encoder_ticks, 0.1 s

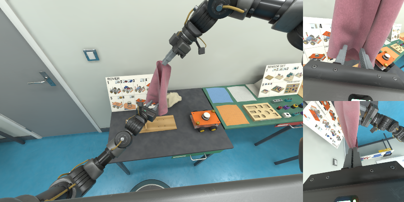R joints 112 30 -100 86 -57 33 75, 601 -110 1334, 5 57 -82, -100 9 0, 2. L joints 17 6 -49 96 8 -27 15, 578 -63 1061, 80 -56 -20, -57 -82 0, 36. Torso joints 937. Base. Head -5 50. Camera 127 -7 1629, 64 -6 -77, -9 -100 0
3322,2394,907,3032,1404,2422,2902,2,2238,2118,1495,3135,2144,1745,2217,36,937,0,0,2048,1992,2617

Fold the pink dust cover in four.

3322,2394,907,3032,1404,2422,2902,0,2238,2118,1495,3135,2145,1745,2217,36,937,0,0,2048,1991,2617
